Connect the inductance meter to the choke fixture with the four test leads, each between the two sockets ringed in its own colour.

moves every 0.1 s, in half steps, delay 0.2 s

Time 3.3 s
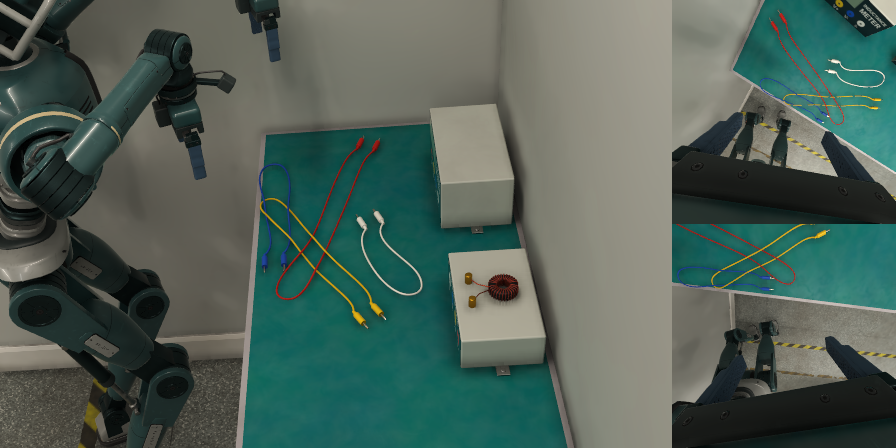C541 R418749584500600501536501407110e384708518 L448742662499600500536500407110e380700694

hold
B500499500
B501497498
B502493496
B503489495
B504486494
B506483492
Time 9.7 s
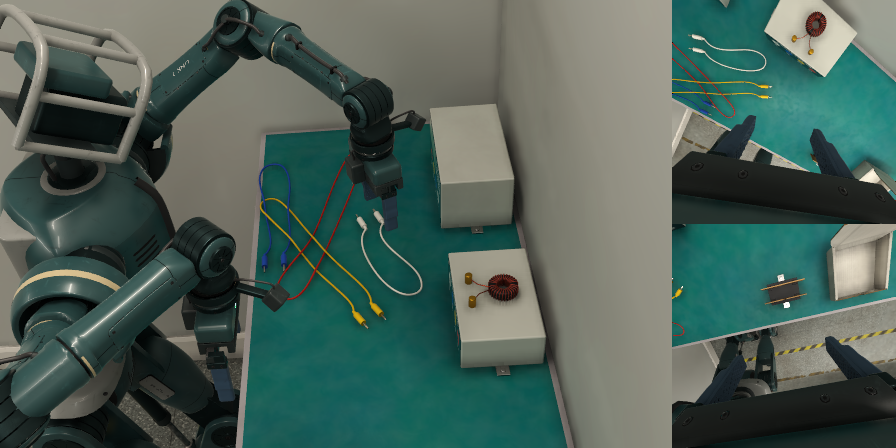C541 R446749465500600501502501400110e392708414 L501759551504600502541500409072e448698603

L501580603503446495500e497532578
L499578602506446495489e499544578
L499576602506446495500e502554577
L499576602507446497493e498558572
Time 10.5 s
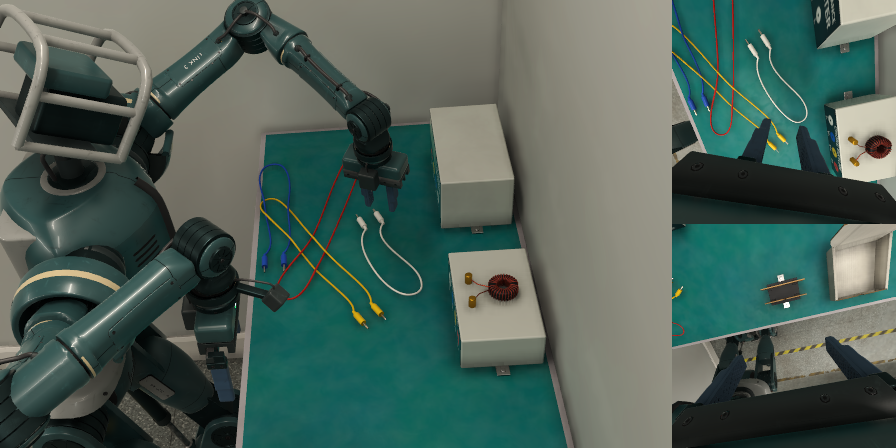C541 R446749465500600501502501400110e392708414 L501793596505599514595500469033e446717638

L498578604507446500500e489558541
L498576601507446500500e488556535
L497574598507448500500
L497570595507450500497
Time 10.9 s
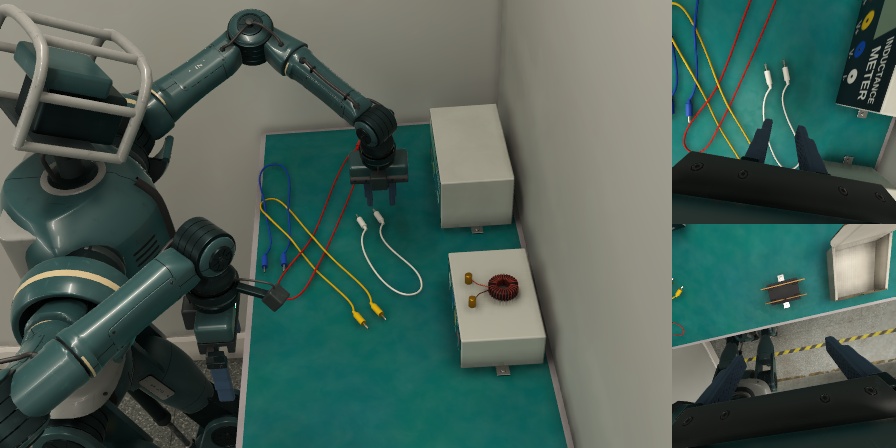C541 R446749465500600501502501400110e392708414 L500810618498598520600500507033e443729647

L498556577506462502500
L498540552504474501500e495534511
L500520524503486500500e493526510
Le497514505
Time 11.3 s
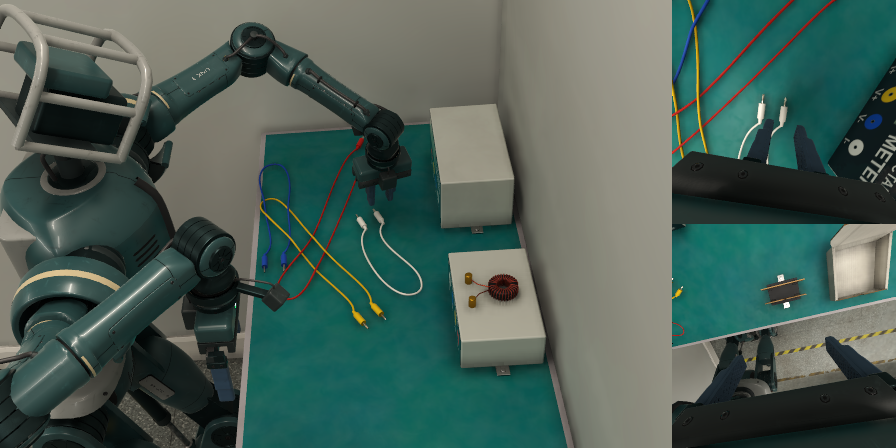C541 R446749465500600501502501400110e392708414 L499821633491597522594501534030e442736650

hold
hold
L500498500
hold
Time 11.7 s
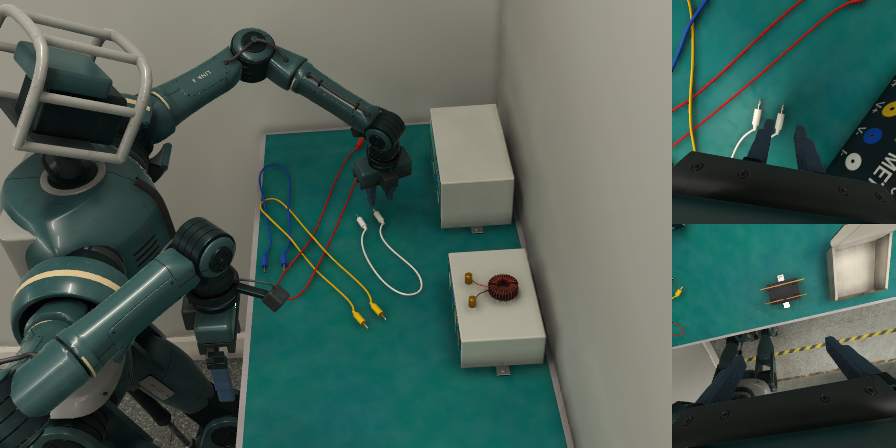C541 R446749465500600501502501400110e392708414 L499823635491597523593500537030e441739651

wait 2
L498518499498500499500
L497536498498498499500
L495546497
L498544496
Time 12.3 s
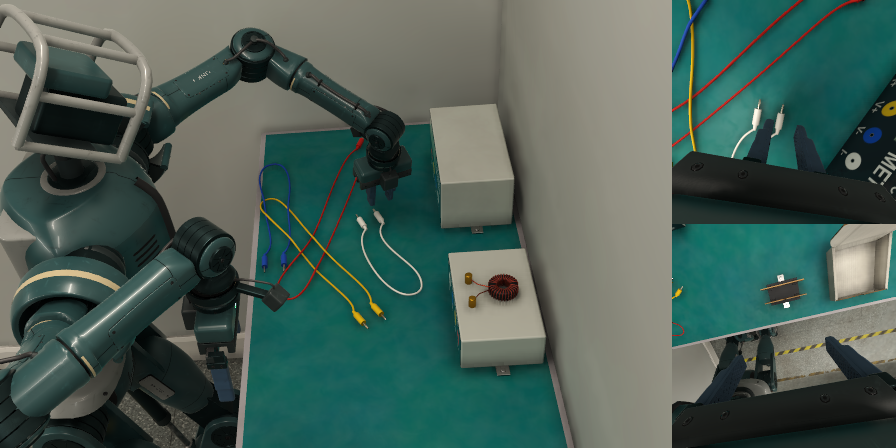C541 R446749465500600501502501400110e392708414 L499824635491597522593500537030e441740651

L497538498
L498530499e506512495
L500518500e505504496
Le502500497
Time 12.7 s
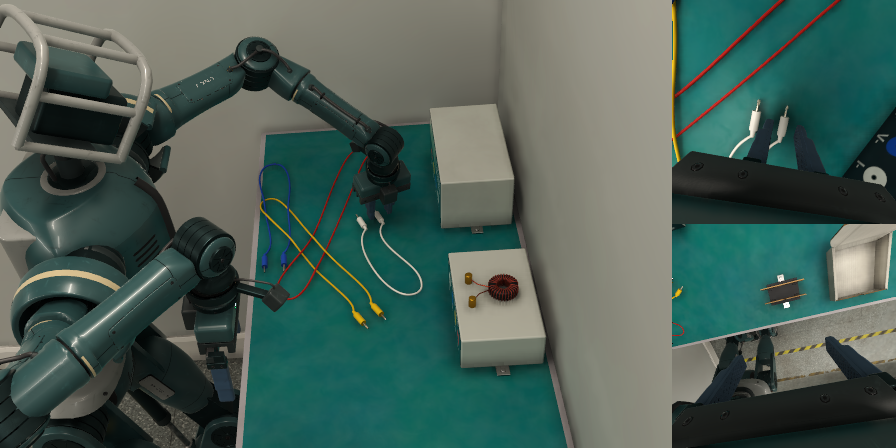C541 R446749465500600501502501400110e392708414 L498833634491597522592500538030e443744650

hold
L500498500500500500470
hold
hold
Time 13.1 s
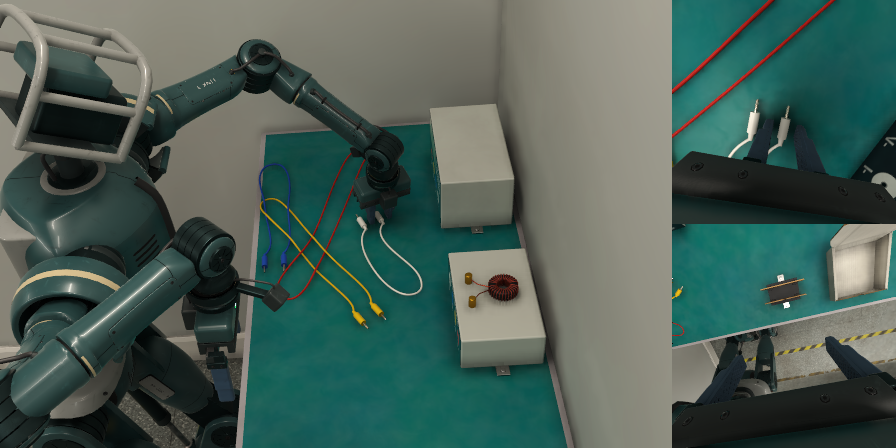C541 R446749465500600501502501400110e392708414 L498835634491597522592500538029e443745650

hold
hold
hold
hold
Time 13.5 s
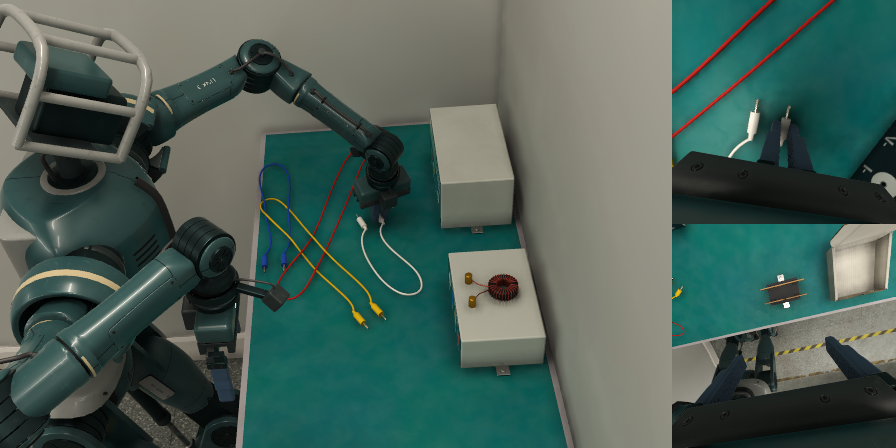C541 R446749465500600501502501400110e392708414 L498835634491597522592500538011e443745650

hold
L498470499
L500440493500506500500
L506424467500530500500
L508432440499554502500e503458492
L512454423500570500500
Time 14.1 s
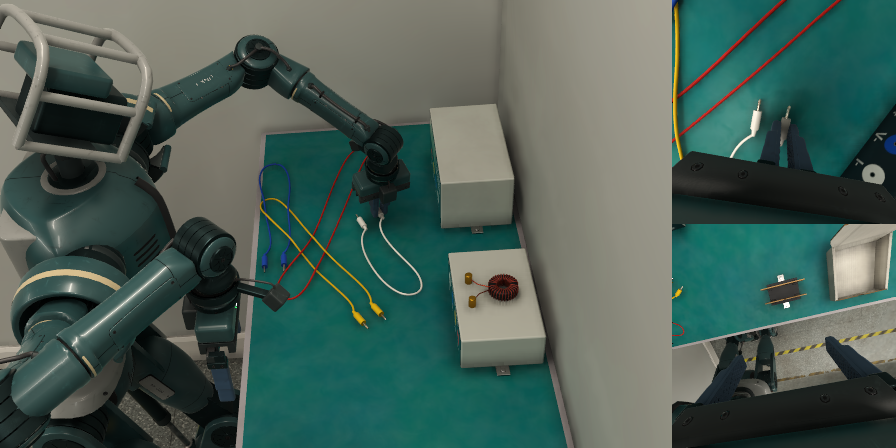C541 R446749465500600501502501400110e392708414 L498829634492597522593500537011e442742651

L513480419500576500500
L512496416500578500500
L511498415500578500500
L512498413500578500500e525494468
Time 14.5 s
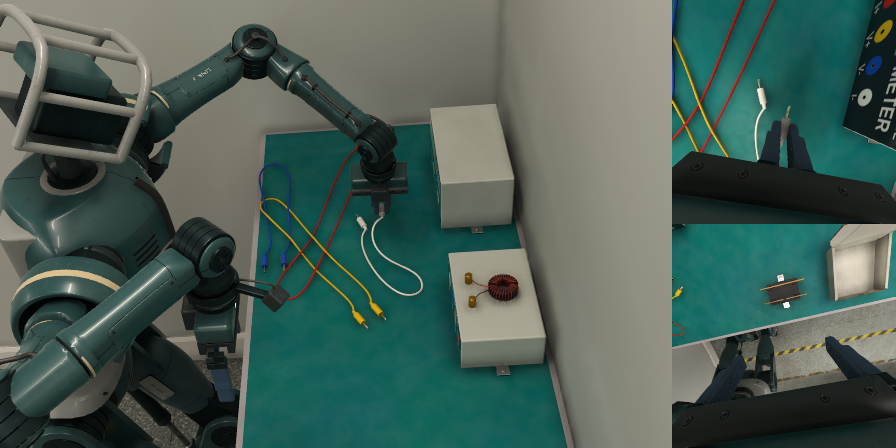C541 R446749465500600501502501400110e392708414 L501819619502597523600500491011e444736648

L513498412500578500500e522490469
L513498412500578500500e523496467
L512498413500578500500e522502469
L512498413500576500500e521500466
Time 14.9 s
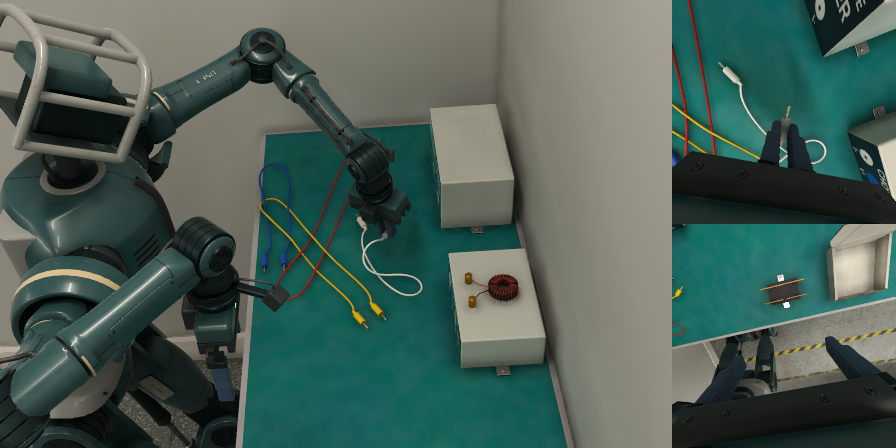C541 R446749465500600501502501400110e392708414 L503819599515597518575500434011e450735640

L514502417500574500500e521506466
L523512421500570500500e524512458
L531522431500562500500
L535532454500544500500
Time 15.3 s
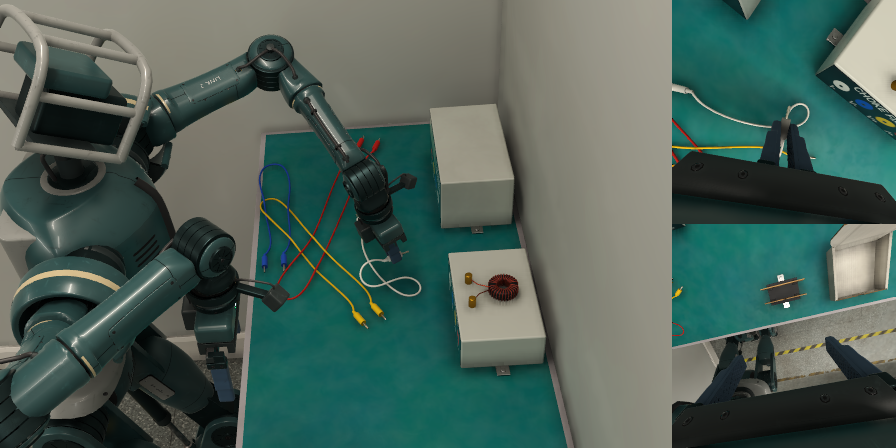C541 R446749465500600501502501400110e392708414 L506819583522597509535500407011e453735635

L536532476500524500500
L523522492
L509508497
hold
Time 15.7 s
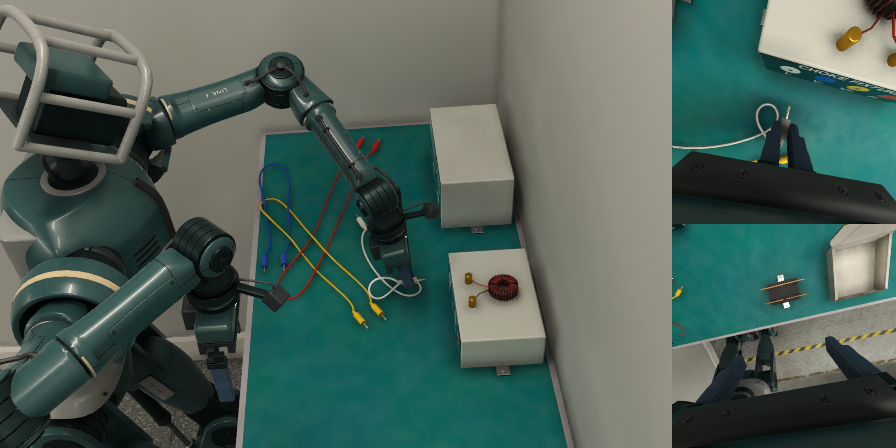C541 R446749465500600501502501400110e392708414 L512824573523597501503500400011e457741627

hold
L513502506
L526504511498502499500
L532506513
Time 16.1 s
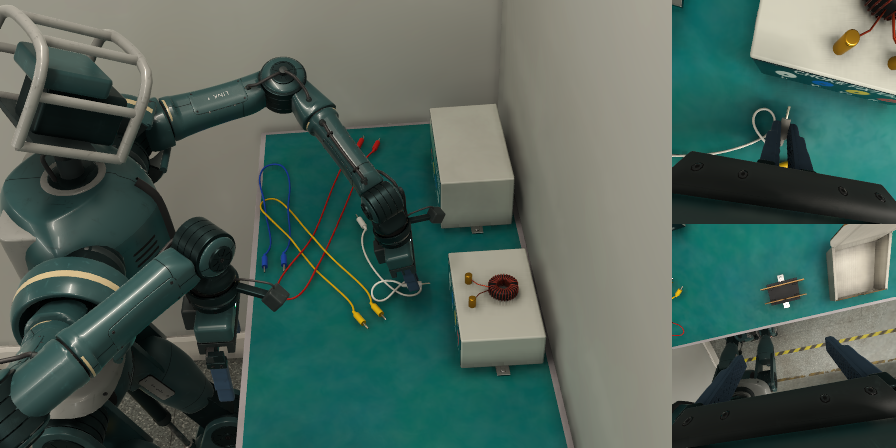C541 R446749465500600501502501400110e392708414 L514825572523597501502500400011e458741626

L532506513
L532504510
L530502509
L527502504
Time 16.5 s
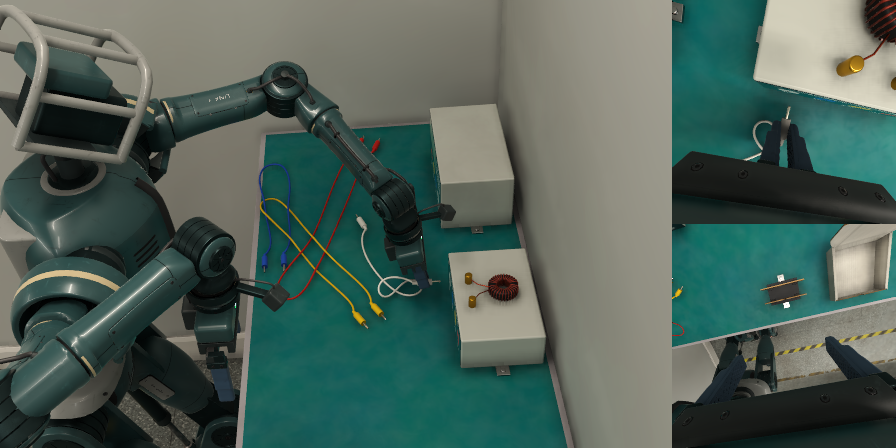C541 R446749465500600501502501400110e392708414 L521826575523597500501500400011e459744624

L525500503500500500500
L522500500
L526500501500500497500
L527498499501500496500e503498485
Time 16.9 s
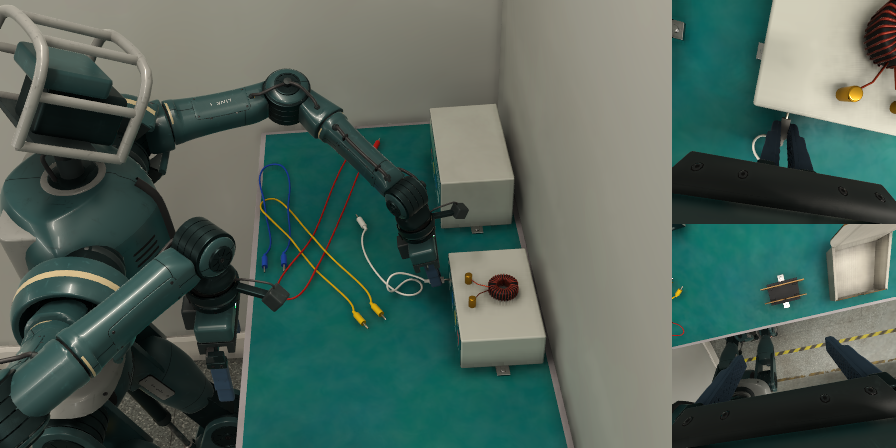C541 R446749465500600501502501400110e392708414 L526827576523597500501500400011e460746621

L530498502
L526498501499500494500
L523498502
L512500501499500494500
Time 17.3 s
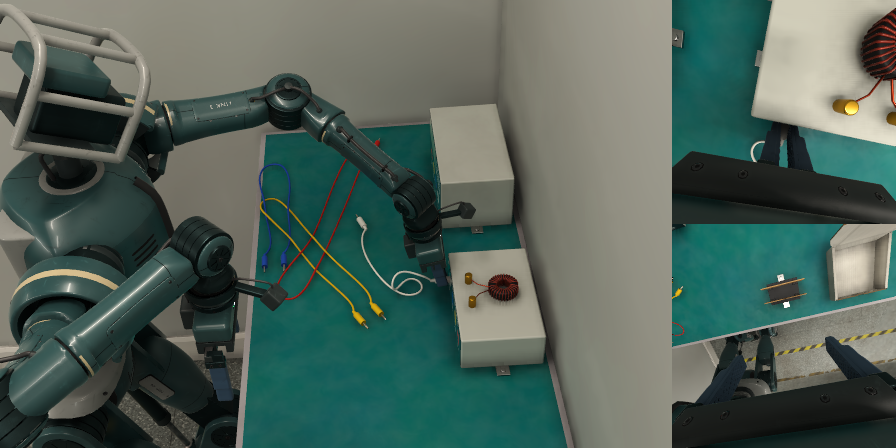C541 R445749465500600501502501400110e392708414 L528827576521598501502500400011e460747619

L500500500
L497500500500500497500
hold
hold
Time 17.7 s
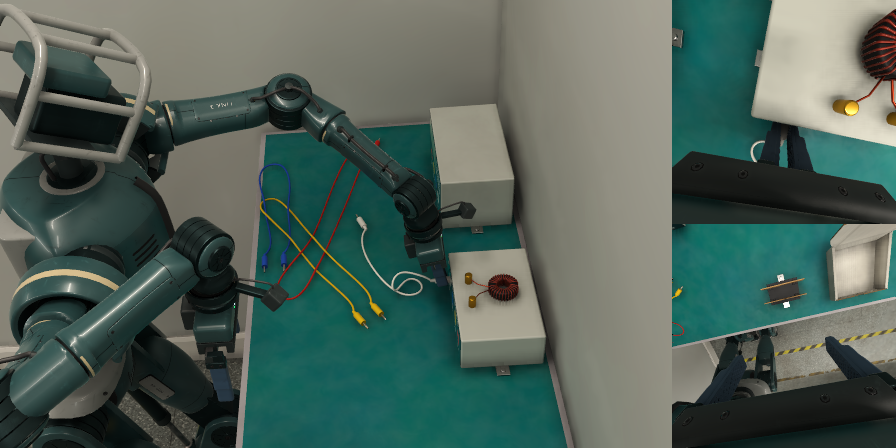C541 R446749465500600501502501400110e392708414 L528827576523597500502500400011e460746620

hold
hold
hold
L496500499
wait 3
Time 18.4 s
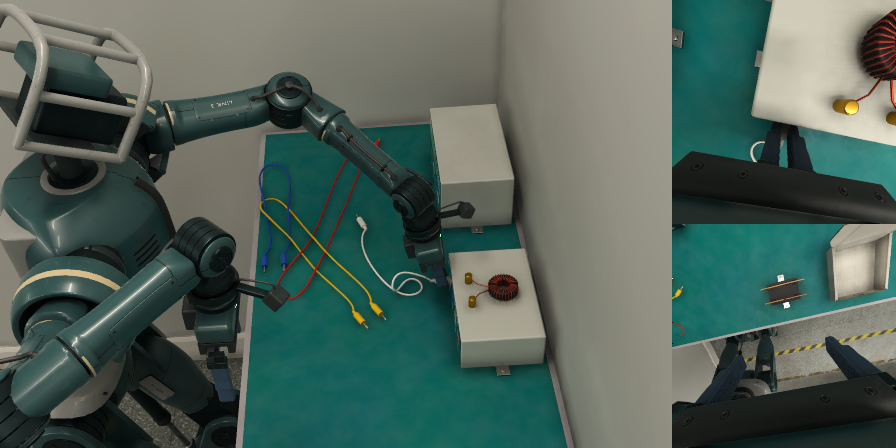C541 R446749465500600501502501400110e392708414 L528827576523597500502500400011e460746621

L500500500500500500500
hold
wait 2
L500500500500500500510
L500500500500500500506
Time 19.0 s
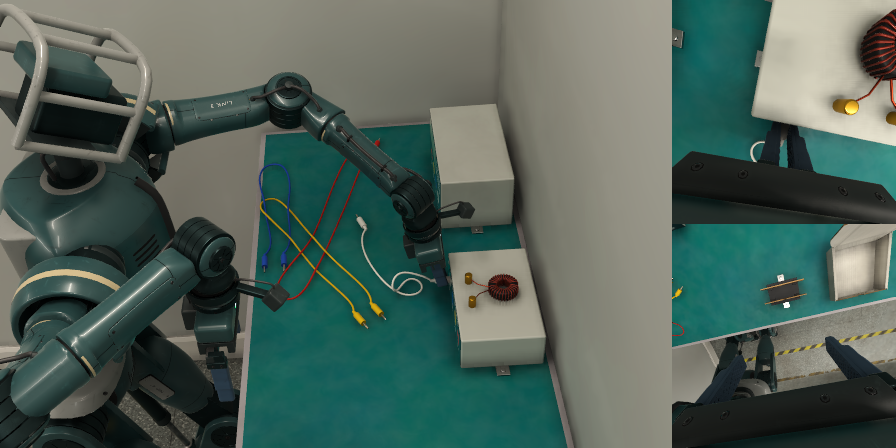C541 R446749465500600501502501400110e392708414 L528827576523597500502500400011e460746620

hold
hold
L496490499500500500508
L487466498
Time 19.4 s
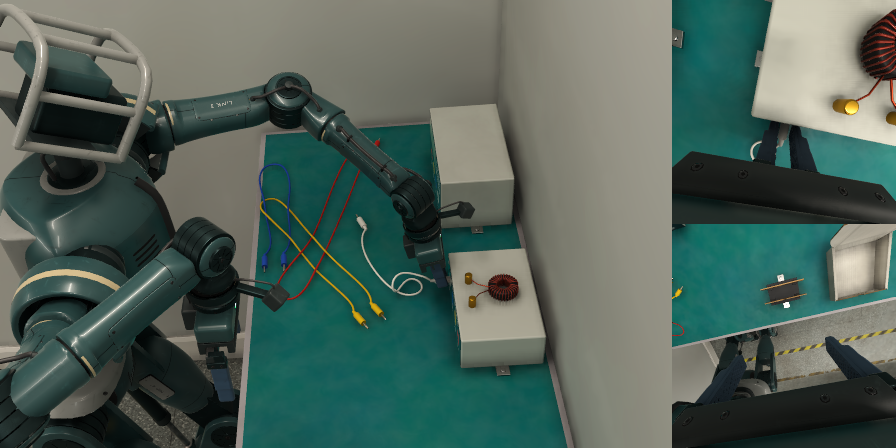C541 R446749465500600501502501400110e392708414 L528827576523597500502500400017e460746620

L476446510500490500510
L463444535500466500500
L454456556500444500500
L452476569500432500500e474464548
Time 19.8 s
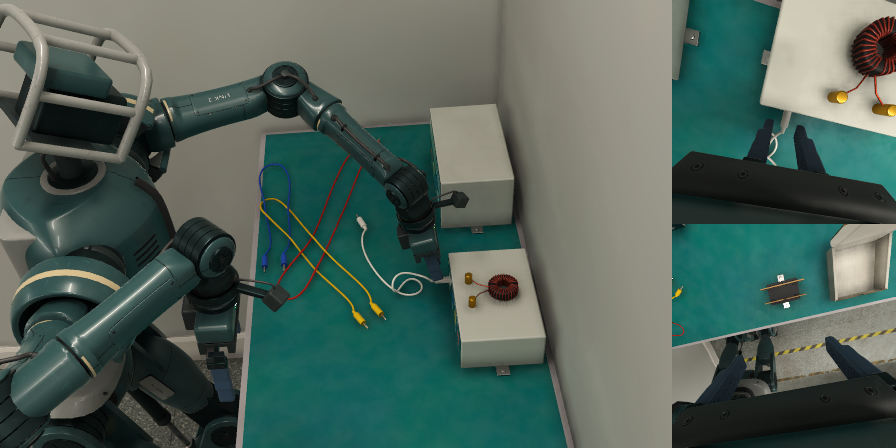C541 R446749465500600501502501400110e392708414 L523818579523597502512500401030e458740626

L454492573500428500500e476472542
L455500576500426500500
L453504574500424500500
L453508574499424502500
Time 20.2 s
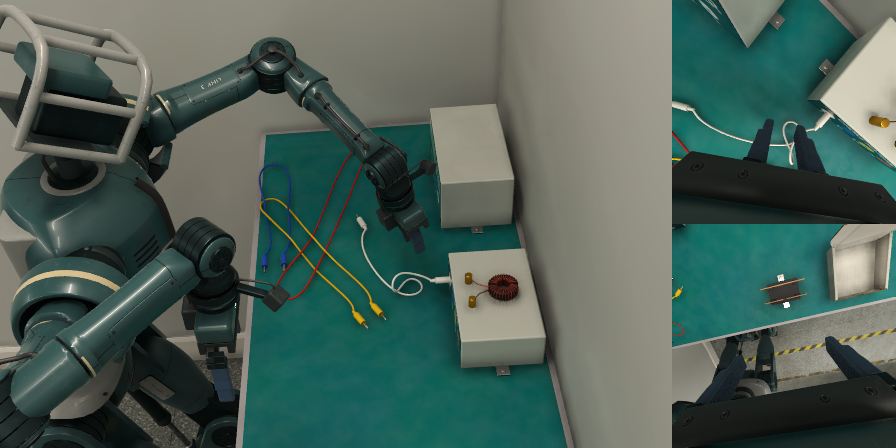C541 R446749465500600501502501400110e392708414 L513814593520597514558499419030e452734636

L454508573499424502500
L454510573500426500500e472496537
L452512572500426500500
L454516570500426500500
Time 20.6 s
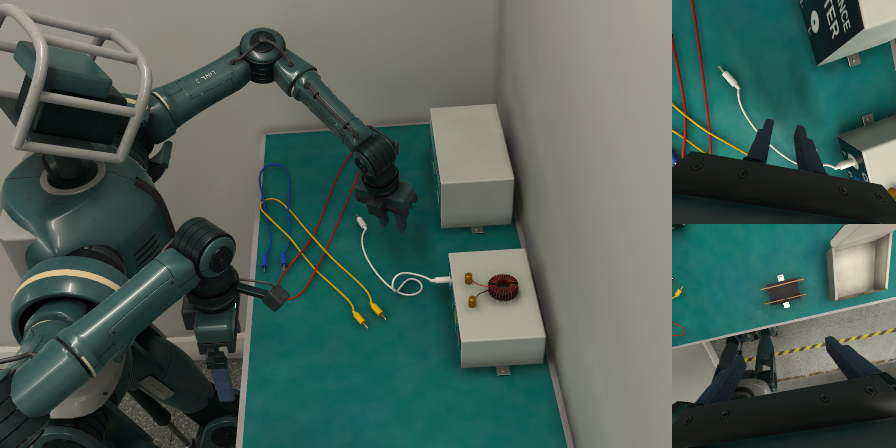C541 R446749465500600501502501400110e392708414 L503816609510597522592499461030e447735645

L454520570500426500500
L453522567502428501500
L458520561502434501500e473508528
L468516546500450500500e478504521
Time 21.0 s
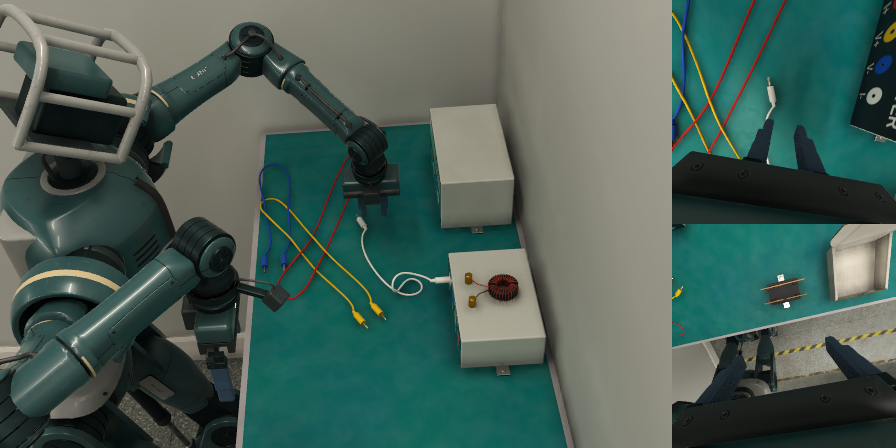C541 R446749465500600501502501400110e392708414 L495819622499597524600499506030e442736651

L481510531500468500500e486502512
L491506513
L498502503500496500500
hold
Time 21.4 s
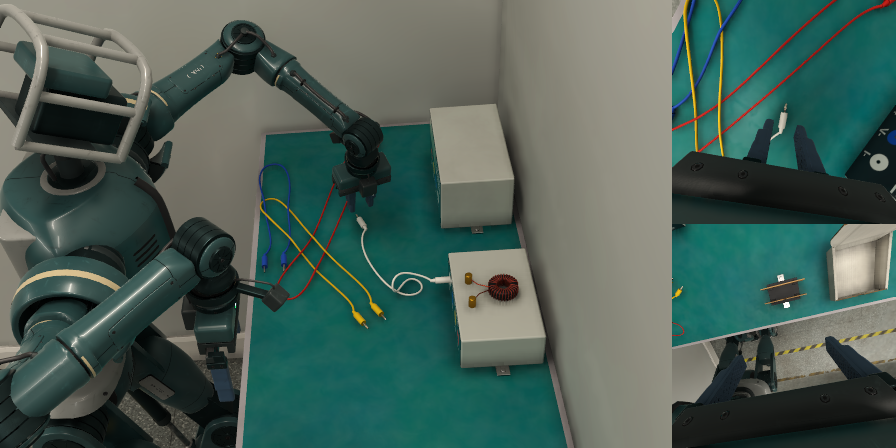C541 R446749465500600501502501400110e392708414 L489822630491597523593500538030e436737656

hold
hold
hold
L503500500
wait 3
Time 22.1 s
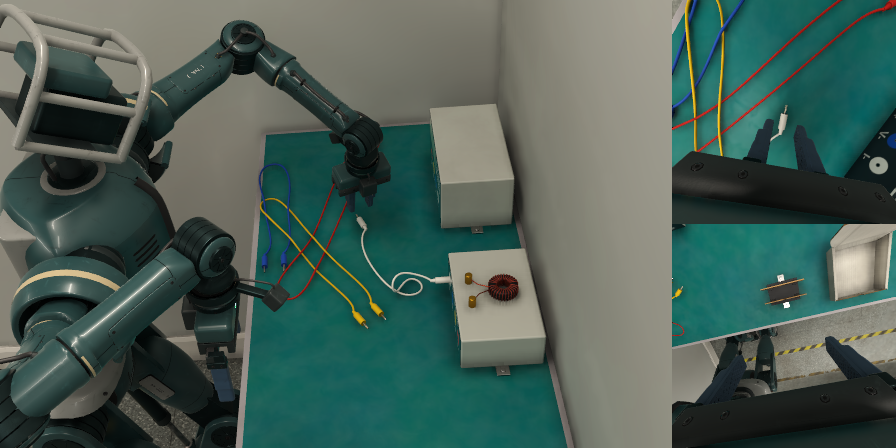C541 R446749465500600501502501400110e392708414 L489822630491597523593499538030e437737656

L500518500
L501536498499500502500
L501546498
L503544500
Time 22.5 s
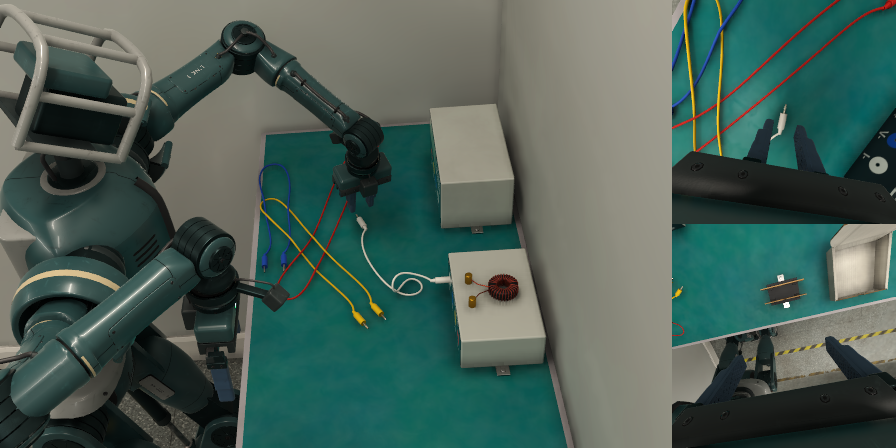C541 R446749465500600501502501400110e392708414 L489824630491597523593499538030e437738655

L500538500
L500530500
L500516500
L500506500
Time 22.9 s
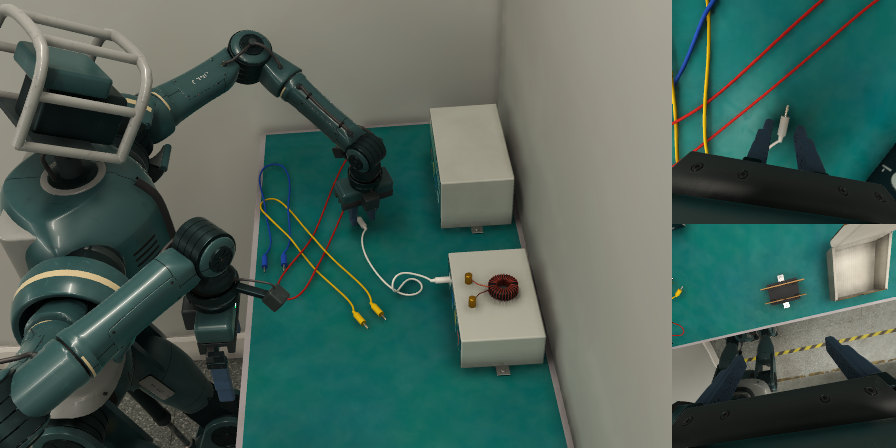C541 R446749465500600501502501400110e392708414 L489833630490597522593501538030e439743653

hold
L500500500500498500470
hold
hold
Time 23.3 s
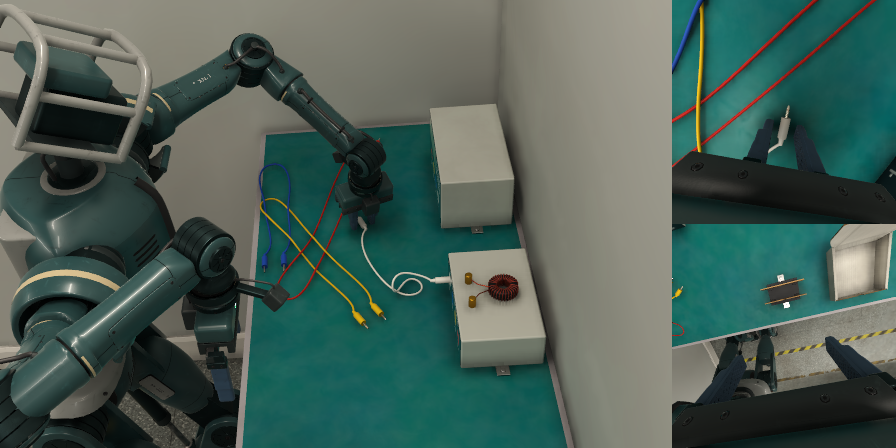C541 R446749465500600501502501400110e392708414 L489835630491597522593500538030e440743653

hold
hold
hold
hold
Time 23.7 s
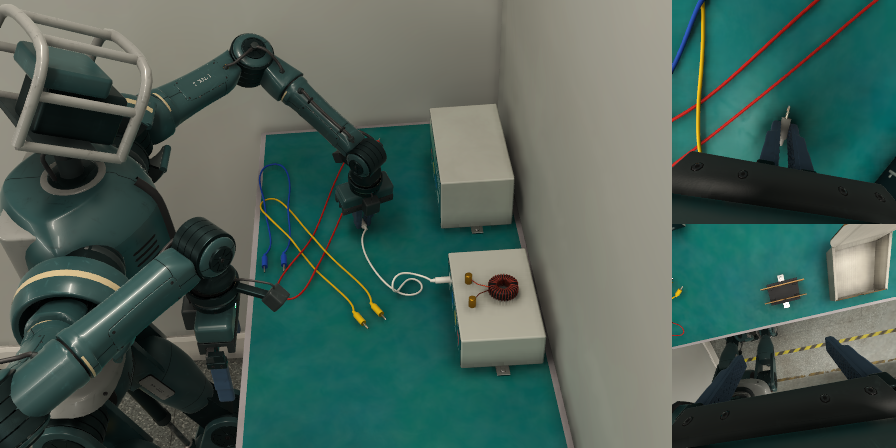C541 R446749465500600501502501400110e392708414 L489835630490597522592500539011e440743653

hold
L500474500500502500500
L502448501500510500500e489472509
L510434507501532498500e485464511
L515438510500556500500e481466513
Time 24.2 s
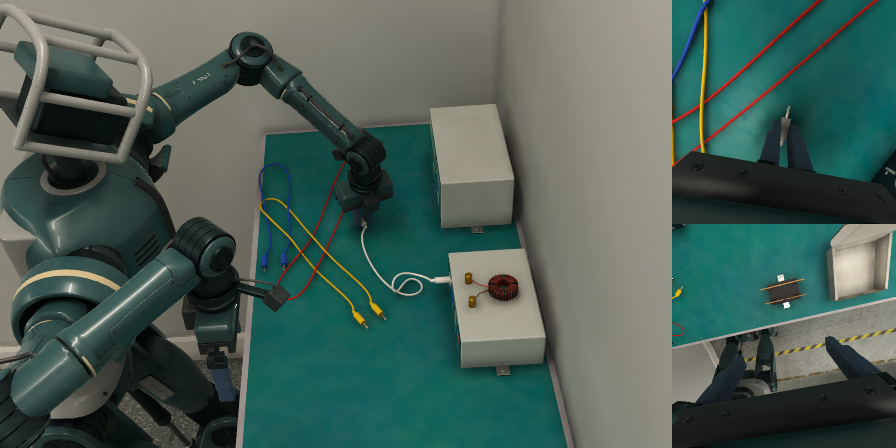C541 R446749465500600501502501400110e392708414 L489830630491597522593500536011e438741654

L518456513500568500500
L521472512500572500500
L521486512500572500500
L522492510500572500500
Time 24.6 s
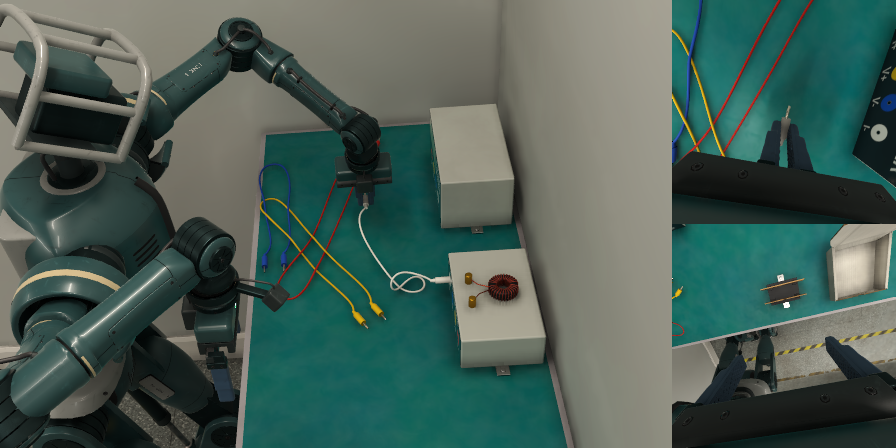C541 R446749465500600501502501400110e392708414 L493820633502597524600500492011e434736657

L520496509500572500500e485498511
L520498509501570498500e486496510
L522500510501570498500
L523502509500568500500
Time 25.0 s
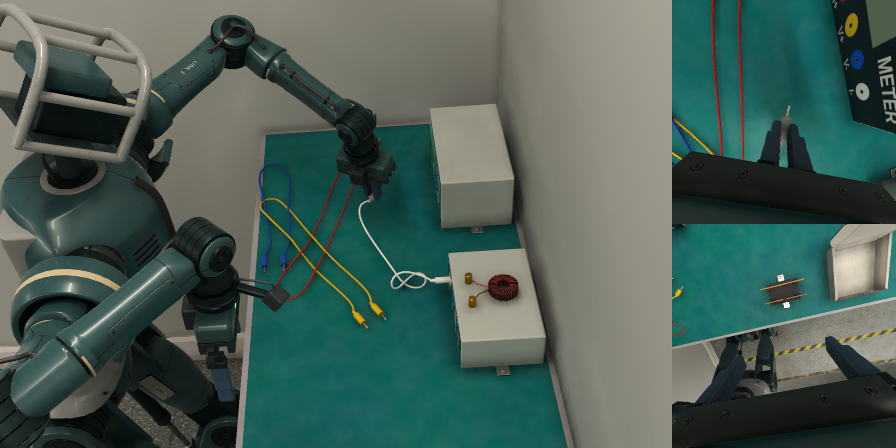C541 R446749465500600501502501400110e392708414 L497819634512597520586500449011e431736660

L524502507500566500500
L527504507502564501500
L530506506502562501500
L534510507500558500500e509504494
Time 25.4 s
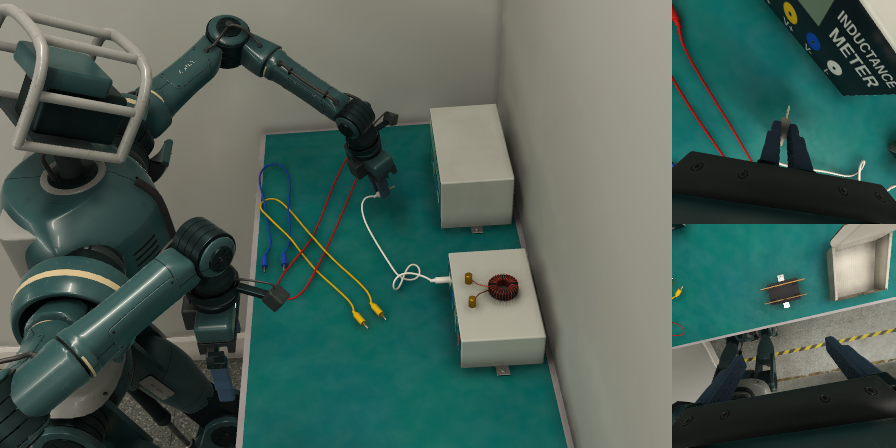C541 R446749465500600501502501400110e392708414 L502819636521597512553499415011e429737662

L544516507501556498500
L551520507501550498500
L551524504500536500500
L543522501500520500500
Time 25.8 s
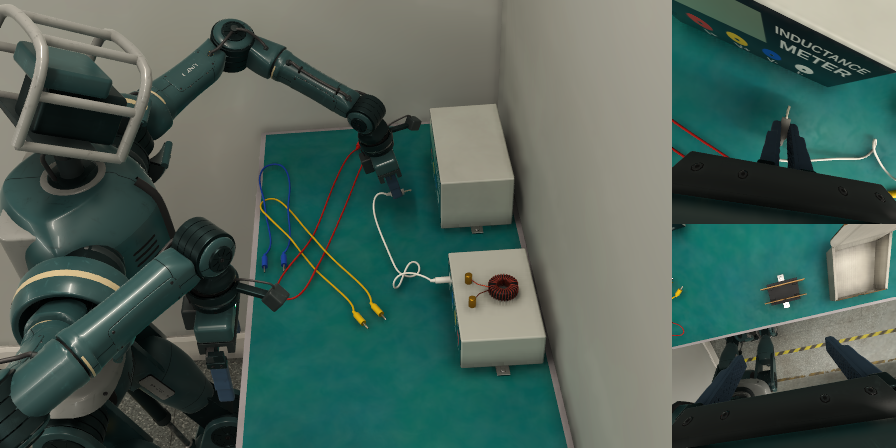C541 R446749465500600501502501400110e392708414 L511823638524597502510500401011e432740659

L527514499
hold
hold
hold
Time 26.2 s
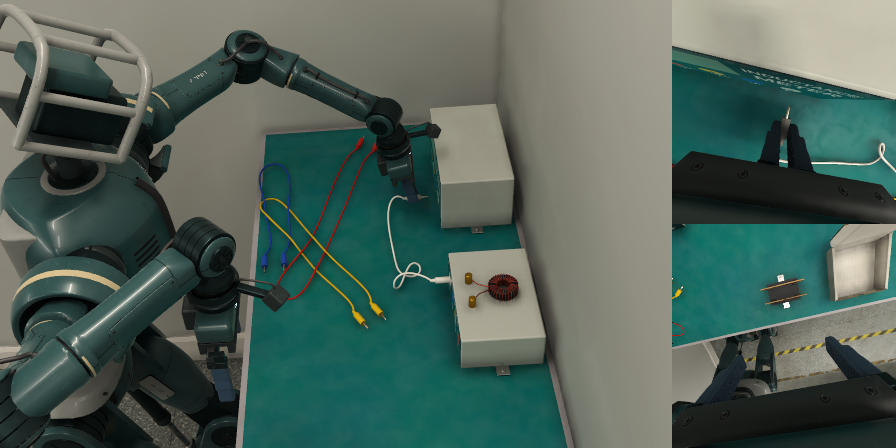C541 R446749465500600501502501400110e392708414 L517826638524597500501500400011e437743656

hold
L515504503
L528506505502498501500
L532506503
L530502502
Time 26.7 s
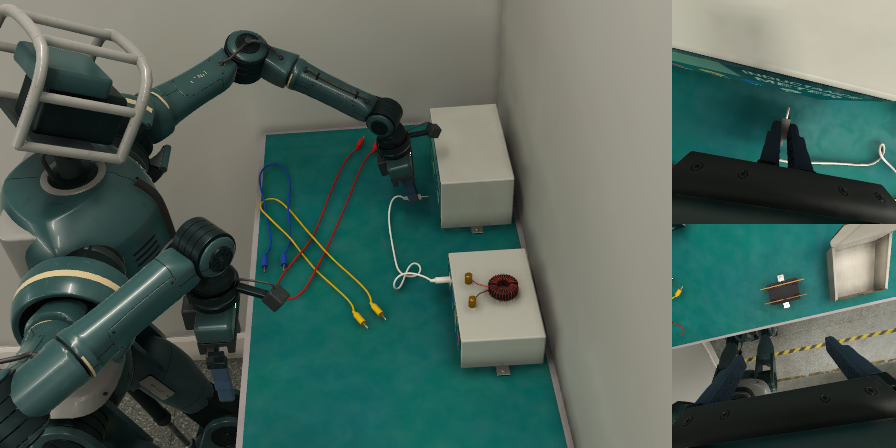C541 R446749465500600501502501400110e392708414 L518826638524597500501500400011e438743655

L528500502
L526500501500500497500
L529500501501500496500
L530498502502500494500
